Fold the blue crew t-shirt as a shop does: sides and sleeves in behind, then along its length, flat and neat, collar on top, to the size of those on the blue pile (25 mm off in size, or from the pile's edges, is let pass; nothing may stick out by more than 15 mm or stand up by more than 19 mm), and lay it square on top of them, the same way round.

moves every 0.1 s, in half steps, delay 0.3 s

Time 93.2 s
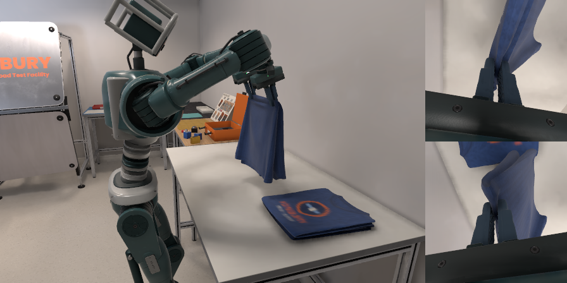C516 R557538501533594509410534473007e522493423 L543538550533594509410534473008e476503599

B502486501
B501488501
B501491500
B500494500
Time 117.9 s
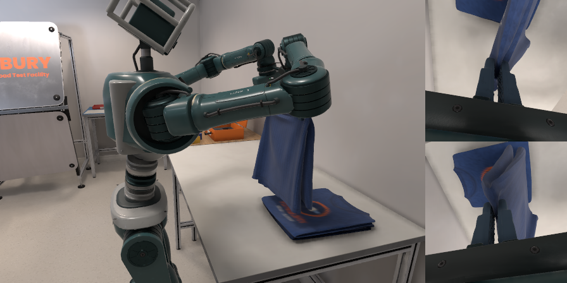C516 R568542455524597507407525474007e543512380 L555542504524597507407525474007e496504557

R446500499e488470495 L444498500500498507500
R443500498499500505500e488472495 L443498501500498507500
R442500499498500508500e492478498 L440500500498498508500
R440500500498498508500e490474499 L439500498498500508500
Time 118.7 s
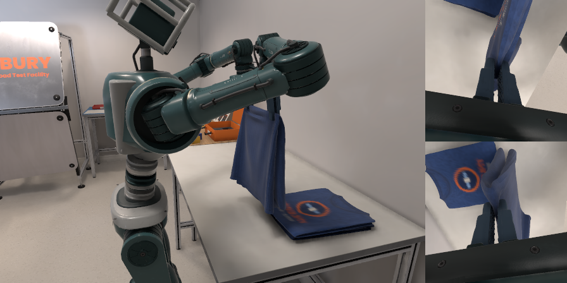C516 R544541455515599505405515472007e538500378 L529542503514599504405515472007e487504567

hold
hold
hold
R500500500498500501500
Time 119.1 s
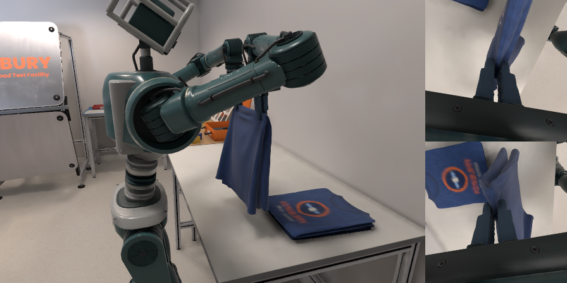C516 R537541454512599504405513471007e538498378 L522541503512599503405512471007e485503568

hold
hold
hold
hold
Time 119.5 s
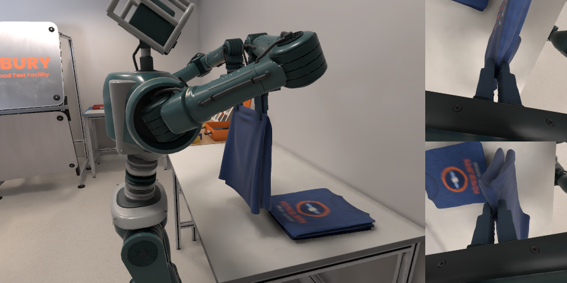C516 R537542455512599504405512471007e538498378 L522541503511599503405512471007e485503568

hold
hold
hold
hold
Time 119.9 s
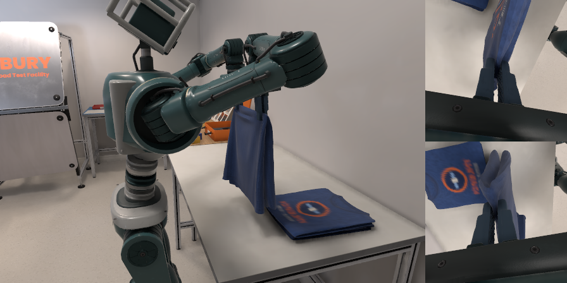C516 R537542455511599503405512471007e538498378 L522542503511599503405512471007e485503568

hold
hold
hold
hold
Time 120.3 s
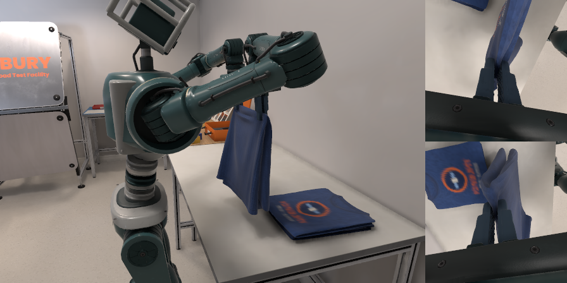C516 R537542455511599503405512471007e538498378 L522542503511599503405512471007e485503568

hold
hold
hold
hold
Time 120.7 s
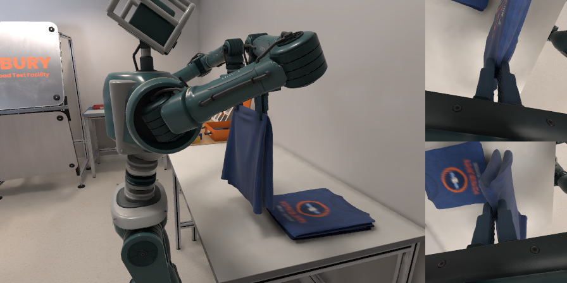C516 R537542455511599503405512471007e538498378 L522542503511599503405512471007e485503568

hold
hold
hold
hold
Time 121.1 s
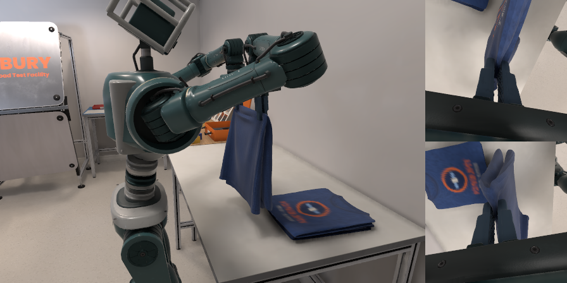C516 R537542455511599503405512471007e538498378 L522542503511599503405512471007e485503568

hold
B499503500
B497506500
B495509500
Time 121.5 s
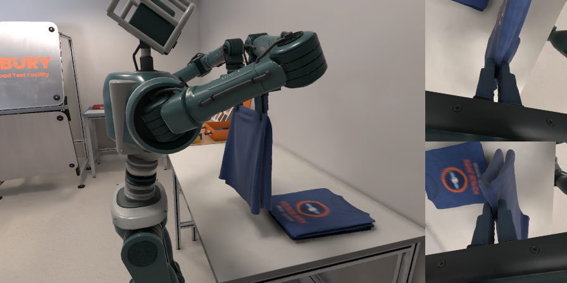C516 R537542455511599503405512471007e538498378 L522542503511599503405512471007e485503568

L497500502 B493511500
B492514500
B491516500
B490519500
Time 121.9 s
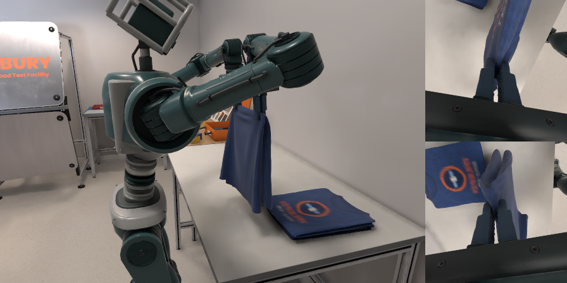C516 R535542456511599503405512471007e536498380 L521542505511599503405512471007e483503570

B488522500
B487524499
B486526499
B485528500
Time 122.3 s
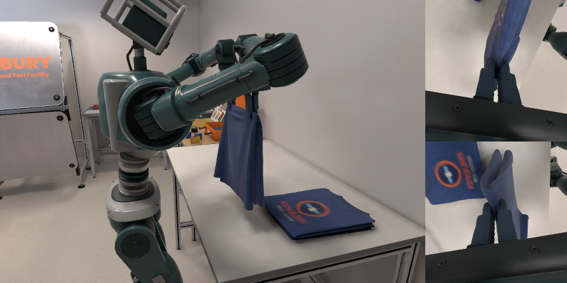C516 R529542463511599504405512471007e528498387 L514542511511599503405512471007e476503577

B483530500
B482531500
B482533500
B481535500
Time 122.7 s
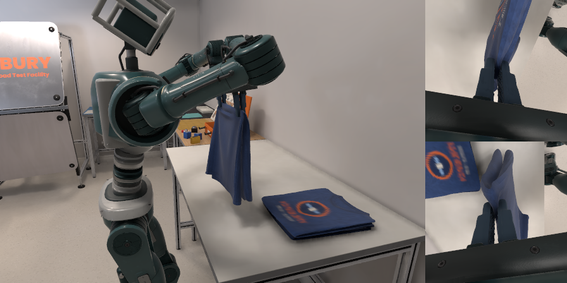C516 R519542472511599503405512471007e518498397 L505542521511599503405512471007e466503587

B480536499
B480537499
B479538500
B478539500
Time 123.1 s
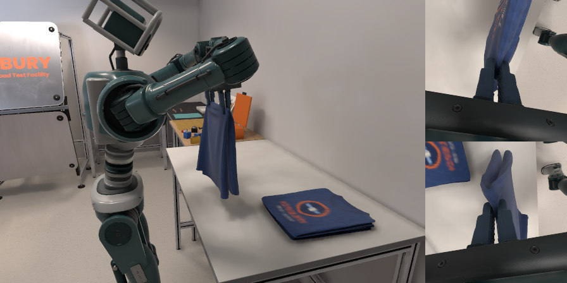C516 R509542482511599504405512471007e509498406 L494542531511599503405512471007e457503595

B478540500
B479540499
B478540499
B478540500
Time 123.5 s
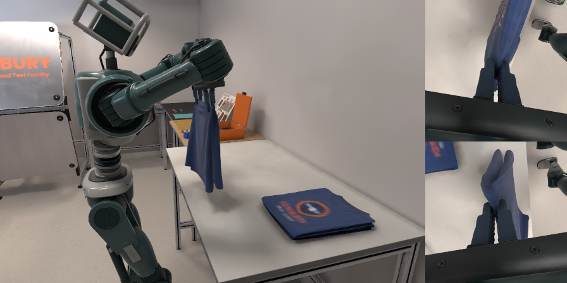C516 R494542497511599503405512472007e492498422 L479542546511599503405512471007e440503612

B478539500
B479539500
B479538500
B479538500
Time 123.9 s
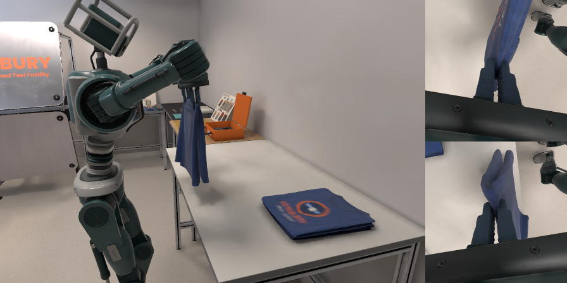C516 R481542509511599503405512472007e481498433 L466542558511599503405512472007e429503623

B480537499
B481535499
B481534500
B482532500
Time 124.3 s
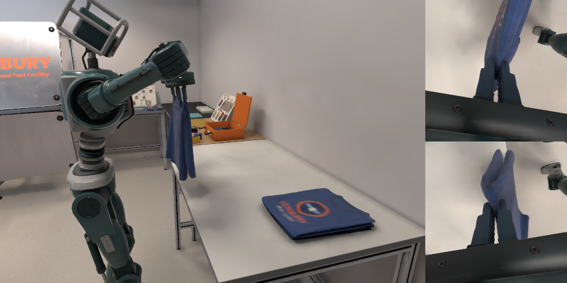C516 R467542523511599503405512472007e468498446 L453542571511599503405512472007e416503636

B483531500
B484529500
B485527499
B487524499
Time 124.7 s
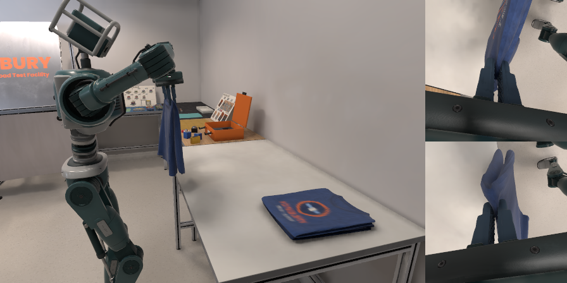C516 R455542534511599503405512472007e455498458 L441542583511599503405512472007e404503648

B488522500
B489520500
B490518500
B492515500
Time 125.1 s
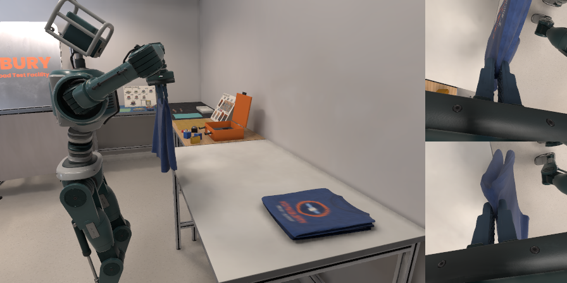C516 R446542544512599503405512472007e446498467 L431542593511599503405512472007e394503657

B494512500
B495509500
B496507500
hold
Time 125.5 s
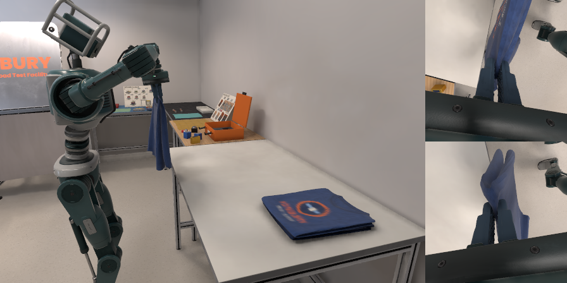C516 R439542550512599503405512472007e439498474 L425542599511599503405512472007e388503664

hold
hold
hold
hold
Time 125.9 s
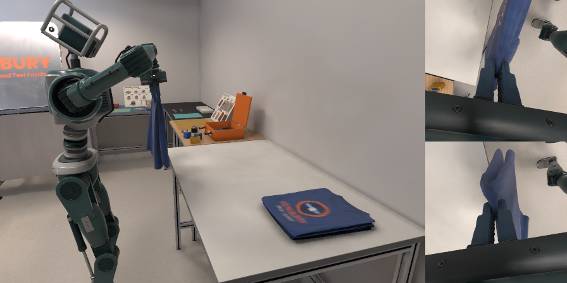C516 R437542553512599503405512472007e437498476 L422542602511599503405512472007e386503666

hold
R500500500 L500500500
hold
hold
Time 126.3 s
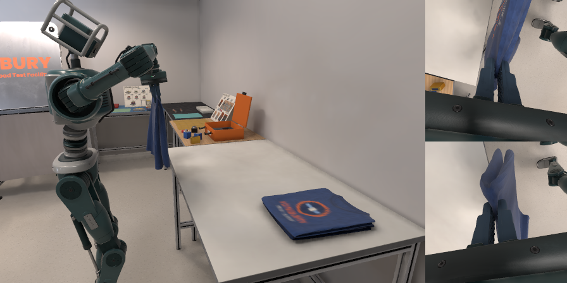C516 R437542552511599503405512472007e437498476 L422542601511599503405512472007e386503666

hold
hold
hold
hold
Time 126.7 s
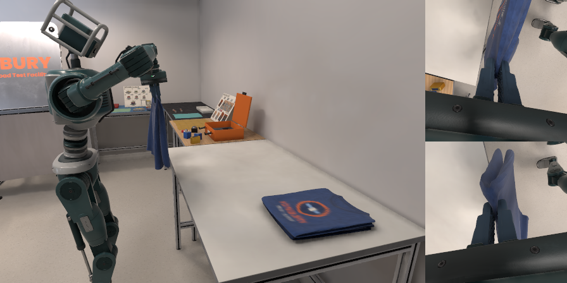C516 R437542552511599503405512472007e437498476 L422542601511599503405512472007e386503666

hold
R500504500 L500504500
R500514500e500514500 L500514500e500514500
R499528498e499530498 L500528500e498530501
R499538498e499542498 L500540500e498542501
R502548499e500546500 L500548500e498546501
R500556500e502550499 L498556501e499550503
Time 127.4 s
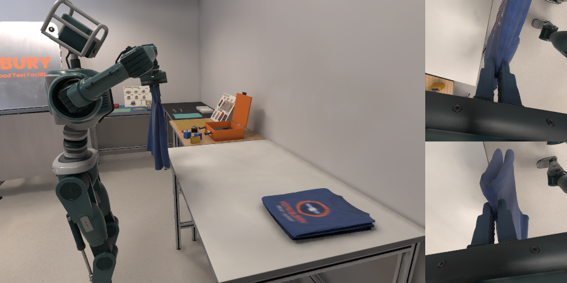C516 R437543553511599503405512472007e437500476 L422543601511599503405512472007e386505666

R500554500e502550499 L499554503e499550503
R500546500e500546500 L501546502e501546502
R500540500e500542500 L500540500e500544500
R500542500e500544500 L500542500e500544500
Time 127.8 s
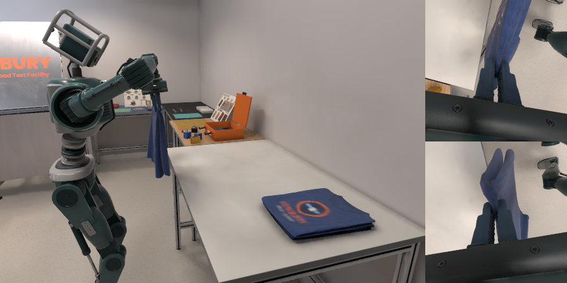C516 R437554552511599503405512472007e437510476 L422554601511599503405512472007e386515666

R500546500e500544500 L500546500e500546500
R499546498e499546498 L500544500e500546500
R499544498e499546498 L498544501e500544500
R502542499e500544500 L498542501e498544501
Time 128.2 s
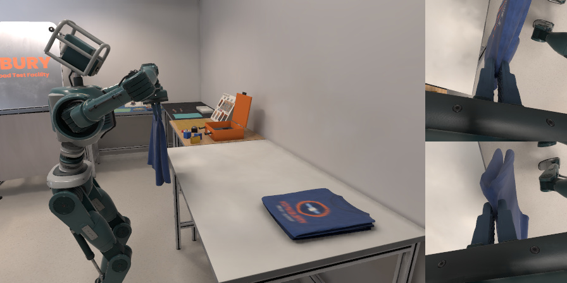C516 R437564553511599503405512472007e437519476 L422564601511599503405512472007e386525666

R502542499e500542500 L500542500e500542500
R500536500e500540500 L500536500e500538500
R499524498e498532501 L500526500e499532498
R500510500
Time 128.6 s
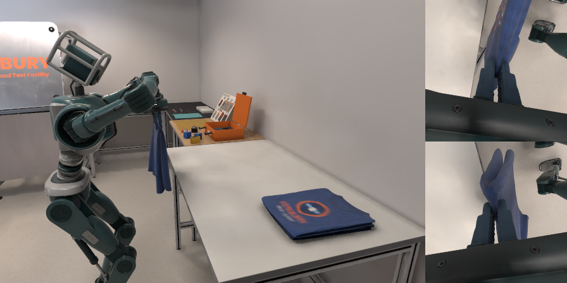C516 R437574552511599503405512472007e437529476 L422574601511599503405512472007e386534666

R500502500
hold
hold
hold
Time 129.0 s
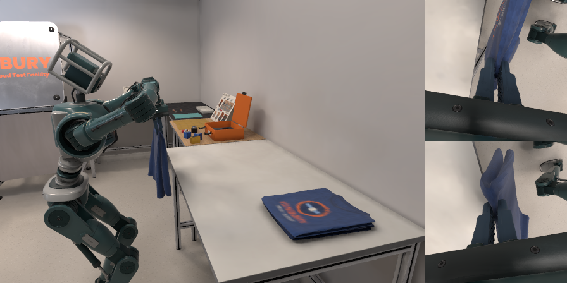C516 R437579552511599503405512472007e437536476 L422579601511599503405512472007e386541666

hold
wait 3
R499530498499500503500 L499530503499500503500
R499560498499500505500 L499560503499500505500
R502570499498500508500 L501572502500500507500
